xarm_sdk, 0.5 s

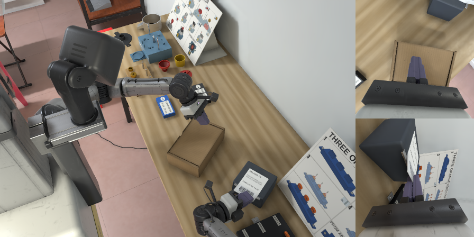R 547 -26 83, 97 16 -19, 18 10 98, 0. L 533 290 153, 32 -42 -85, -80 -60 0, 0. Base. Camera 198 -435 1116, 20 62 -76, 92 -38 -7
right.set_servo_cartesian([546.8, -25.7, 82.6, 101.1, 4.1, 100.0])
right.set_gripper_position(3)
left.set_servo_cartesian([533.3, 290.2, 152.6, -179.7, -32.0, -53.4])
left.set_gripper_position(0)
base.move(0.0, 0.0, 0.0)

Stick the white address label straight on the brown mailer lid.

right.set_servo_cartesian([514.0, -29.7, 115.0, 101.3, 4.1, 100.1])
right.set_gripper_position(0)
left.set_servo_cartesian([533.0, 289.9, 152.6, -179.8, -32.0, -53.4])
base.move(-0.1, 0.0, 0.0)
